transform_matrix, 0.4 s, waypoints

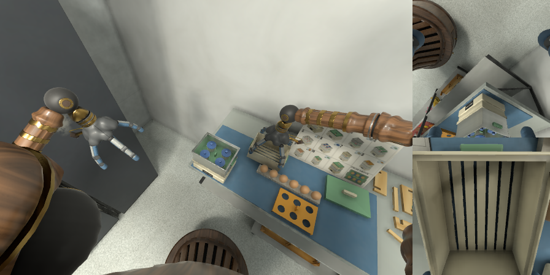R 701 -236 906, 0 0 -100, -42 91 0, 195, tips 0 -122 170, 121 2 170, 2 120 170, -121 -2 170. L 419 478 1095, 9 -26 -96, 44 88 -20, 195, tips 0 110 179, 110 0 179, 0 -110 179, -110 0 179. Base. Camera 109 18 1692, 59 13 -79, 22 -98 0
right matrix: -0.905 -0.425 -0.004 0.701 -0.425 0.905 -0.002 -0.236 0.004 0.000 -1.000 0.906; gripper: 0.195; thumb: 0.000 -0.122 0.170; index: 0.121 0.002 0.170; middle: 0.002 0.120 0.170; ring: -0.121 -0.002 0.170
left matrix: -0.894 0.439 0.087 0.419 0.405 0.877 -0.259 0.478 -0.190 -0.196 -0.962 1.095; gripper: 0.195; thumb: 0.000 0.110 0.179; index: 0.110 0.000 0.179; middle: 0.000 -0.110 0.179; ring: -0.110 0.000 0.179
base: 0.000 0.000 0.000

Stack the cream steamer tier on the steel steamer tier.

right matrix: -0.909 -0.417 -0.002 0.698 -0.417 0.909 -0.002 -0.226 0.003 -0.001 -1.000 0.976; thumb: 0.000 -0.113 0.173; index: 0.106 -0.004 0.176; middle: -0.003 0.106 0.175; ring: -0.105 0.003 0.176
base: 0.000 0.000 0.001
